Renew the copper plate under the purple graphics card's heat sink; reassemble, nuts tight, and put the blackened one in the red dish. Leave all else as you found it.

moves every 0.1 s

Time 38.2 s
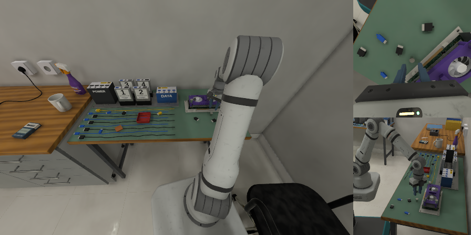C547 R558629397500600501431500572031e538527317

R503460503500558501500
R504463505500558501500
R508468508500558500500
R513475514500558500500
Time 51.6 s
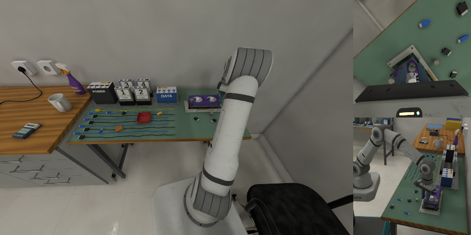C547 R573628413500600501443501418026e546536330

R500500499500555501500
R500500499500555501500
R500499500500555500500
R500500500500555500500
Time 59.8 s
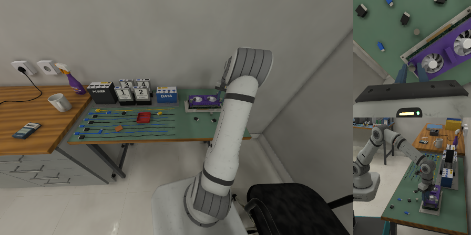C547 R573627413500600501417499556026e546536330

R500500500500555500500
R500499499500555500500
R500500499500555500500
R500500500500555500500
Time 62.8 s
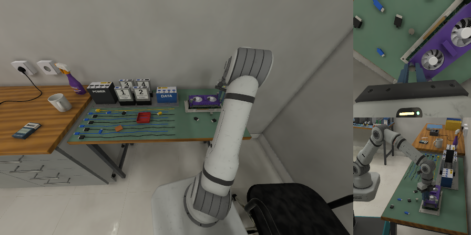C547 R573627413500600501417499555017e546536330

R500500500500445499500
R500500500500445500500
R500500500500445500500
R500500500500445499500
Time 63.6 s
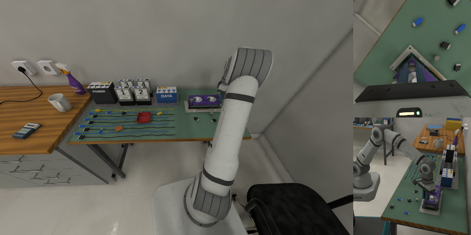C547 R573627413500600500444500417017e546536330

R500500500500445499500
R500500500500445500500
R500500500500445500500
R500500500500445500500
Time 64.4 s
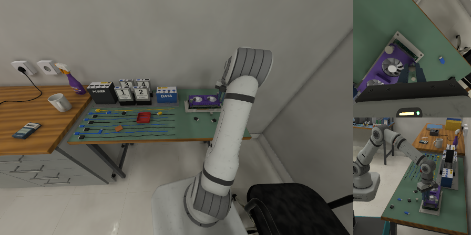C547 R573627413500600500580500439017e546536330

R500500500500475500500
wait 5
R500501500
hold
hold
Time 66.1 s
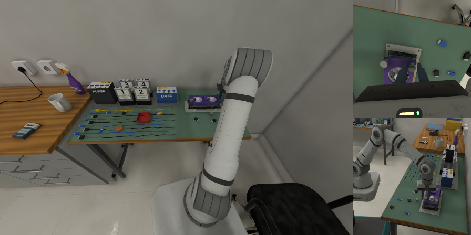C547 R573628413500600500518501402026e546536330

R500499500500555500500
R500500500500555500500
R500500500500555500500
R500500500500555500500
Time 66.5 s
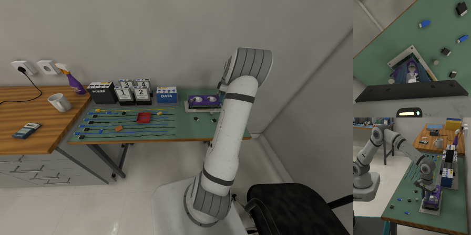C547 R573627413500600501444501417026e546536330

R500499500500555500500
R500500500500555500500
R500500500500555500500
R500500500500555500500
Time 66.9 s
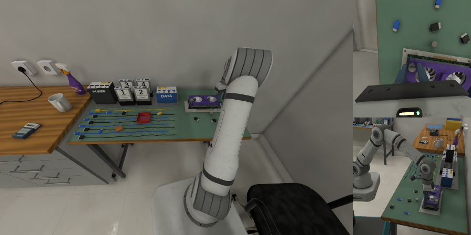C547 R573627413500600501402500481026e546536330

R500500500500555500500
R500500500501555500500
R500500500501555501500
R500499500500555501500
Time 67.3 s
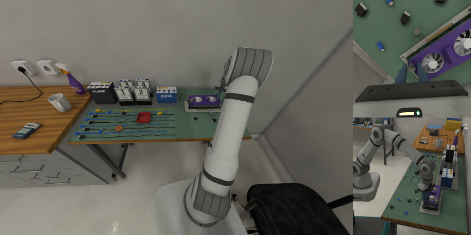C547 R573627413500600501417499556026e546536330

R500499499500555501500
R500500500500555500500
R500500500500555500500
R500500500500555500500
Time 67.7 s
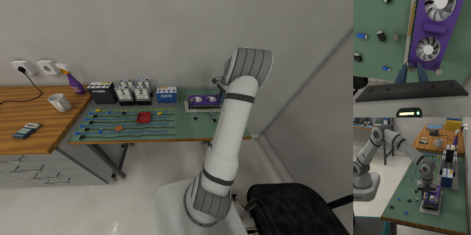C547 R573627413500600501481499598026e546536330

R500500500500555500500
R500499499500555500500
R500500500500555501500
R500500500501554500500
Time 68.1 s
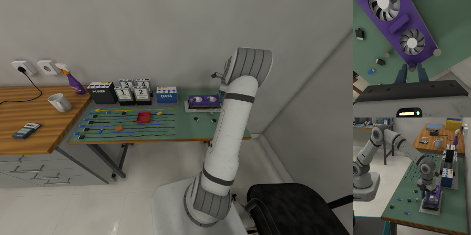C547 R573627413500600501556500583026e546536330

R500500500500549500500
R499499500500540500500
R500500500500524500500
hold
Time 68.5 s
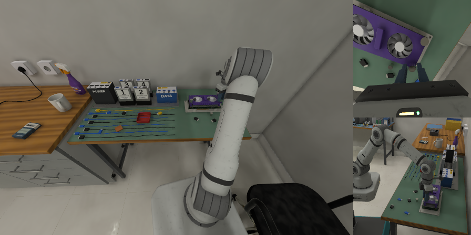C547 R573627413500600501588499548026e546536330

hold
R500500500500500500500
hold
R500500500500500500474
R500500500500499500500
R500500500500495500500
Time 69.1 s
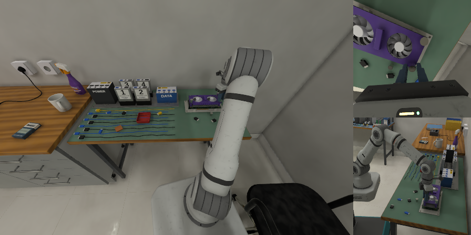C547 R573627413500600501588499548019e546536330

R500499500500483500500
R500499500500468500500
R500499500500456500500
R500499500500449500500
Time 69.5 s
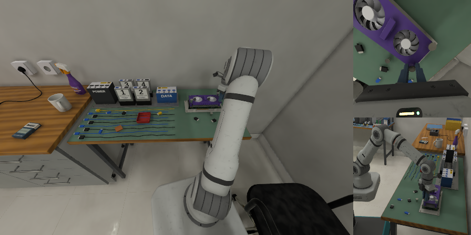C547 R573627413500600501562499579017e546536330

R500499500500446500500
R500499500500445500500
R500499500500445500500
R500499500500445500500
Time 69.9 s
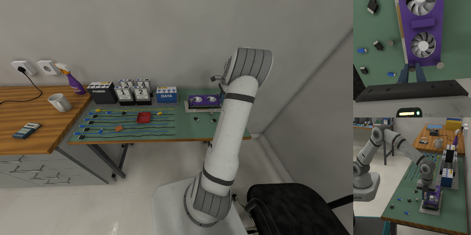C547 R573627413500600501489499599017e546536330

R500499500500445500500
R500499500500445499500
R500499500500445499500
R500499500500445500500
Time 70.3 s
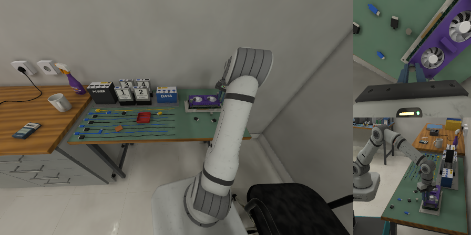C547 R573627413500600501422499563017e546536330

R500499500500445500500
R500499500500445499500
R500499500500445499500
R500499500500445500500
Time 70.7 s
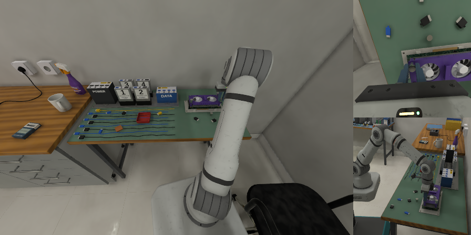C547 R573627413500600501401500490017e546536330

R500499500500445500500
R500499500500445499500
R500499500500445499500
R500499500500445500500
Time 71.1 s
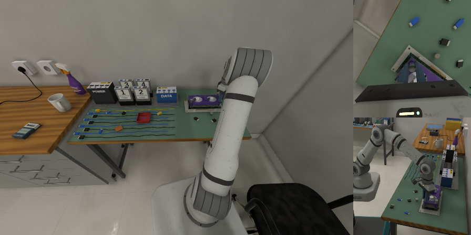C547 R573627413500600500437500423017e546536330

R500499500501445500500
R500499500501445500500
R500499500500445499500
R500499500500445499500
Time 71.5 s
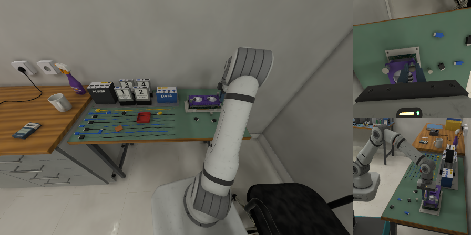C547 R573627413500600501510501400017e546536330

R500498500500445500500
R500497500500446500500
R500498500500451500500
R499499499500459500500
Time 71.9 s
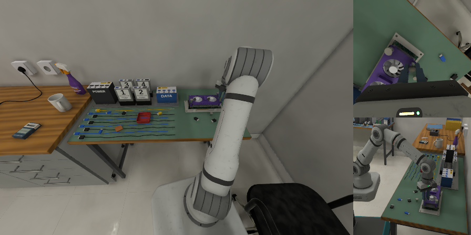C547 R573626413500600501575501434017e546536330

R500499499500476500500
R500499500500491500500
hold
hold
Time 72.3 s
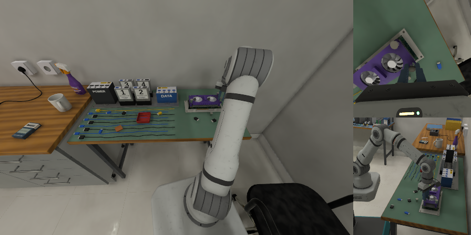C547 R573626413500600501588501452017e546536330

R500492500500512500500
R501484500500525500500
R506479502500539500500
R513481506500549500500
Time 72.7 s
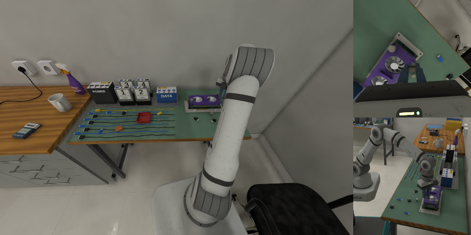C547 R574621414500600501568501427017e546535329

R521488510500554500500
R526496513500555500500
R527505513500554500500
R523511512500554500500
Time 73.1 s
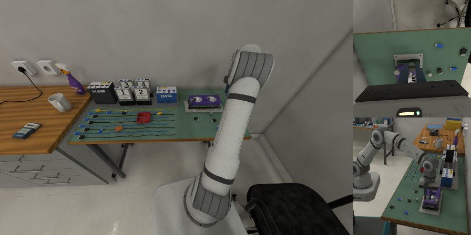C547 R583618419500600501498501400017e551540333

R519516509500555500500
R515519507500555500500
R511524505501555500500
R508527504501555500500
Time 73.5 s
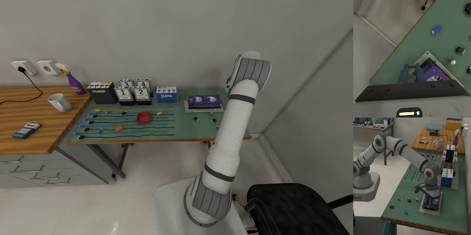C547 R590626422500600501428501430017e555546338

R506530503500555500500
R504532502500553500500
R502531501500549500500
R501527500501542500500
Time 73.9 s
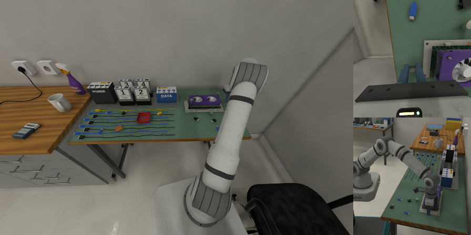C547 R592639423500600500400500498017e557550342

R500520500501527500500
R500514500500512500500
hold
R500502500
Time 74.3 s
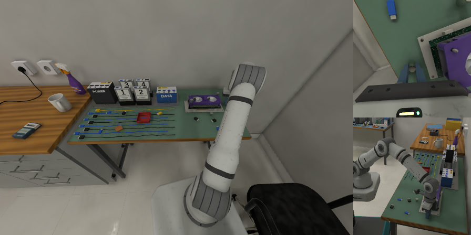C547 R592645423500600501403500523017e558552343

hold
hold
R500501500500500500514
hold
hold
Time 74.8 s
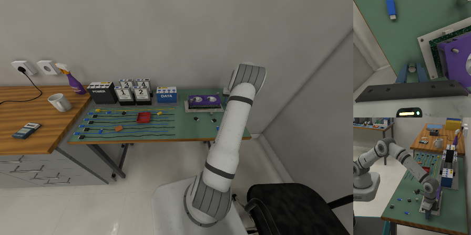C547 R592646423500600501403500523028e558552343

hold
R500495500500506500500
R500487500500518501500
R500478500500532501500
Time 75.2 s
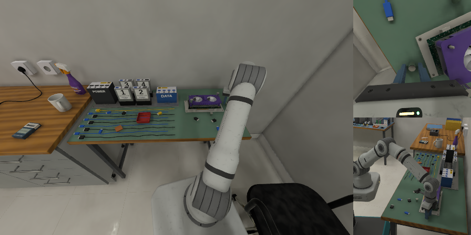C547 R592644423500600501406500533031e558551342

R500470499500544500500
R499465500500551500500
R499464500500554500500
R499465500500555500500
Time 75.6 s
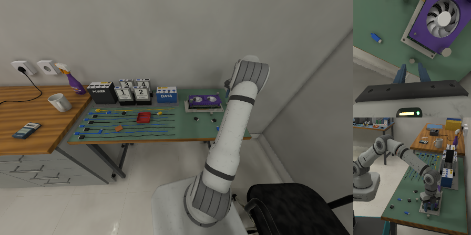C547 R592630423500600501448499585031e556548340

R498467501500555500500
R492471503500555500500
R485479506500555501500
R477488510500555501500
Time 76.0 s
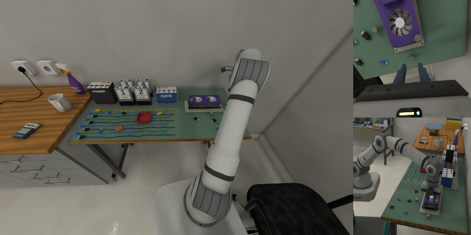C547 R588618424500600501523499597031e554546339

R472495513500555500500
R468500514500555500500
R468503513500555500500
R476510510501554500500
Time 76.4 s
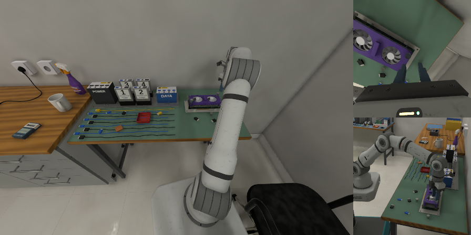C547 R576618429500600500585500552031e549546341

R486520506501553500500
R494525502500544501500
R498522501500529501500
R500514500500514500500
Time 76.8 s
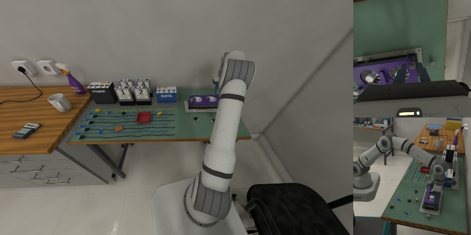C547 R572626431500600501600500494031e548548343

R500506500
R500502500500501500500
R500500500
hold
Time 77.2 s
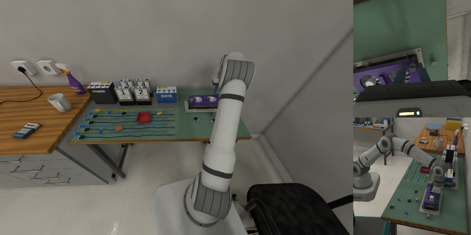C547 R572628431500600501599500490031e548548343

hold
R500500500500499500469
R500500500500495500500
R500500500500482500500
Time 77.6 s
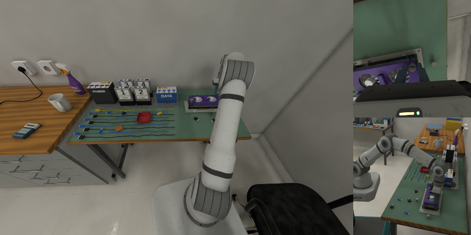C547 R572628431500600501600500495023e548548343

R500499500500467500500
R500499500500454500500
R500499500500446500500
R500499500500443500500
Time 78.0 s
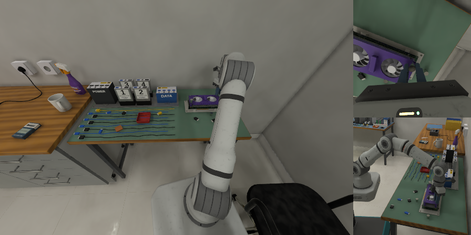C547 R572628431500600500582500558017e548549344

R499499500500442500500
R499499500500442500500
R499499500500443500500
R499499500500443500500
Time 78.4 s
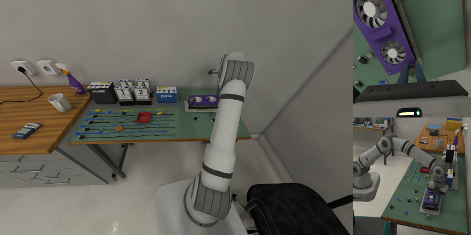C547 R572628431500600500514500599017e548549344

R499499500500443500500
R499499500500442500500
R499499499500442500500
R499499499500443500500
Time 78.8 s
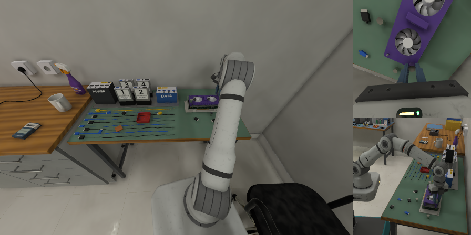C547 R572628431500600500437500578017e548549344

R499499499500443500500
R499499499500443500500
R499499499500442500500
R500499499500442500500
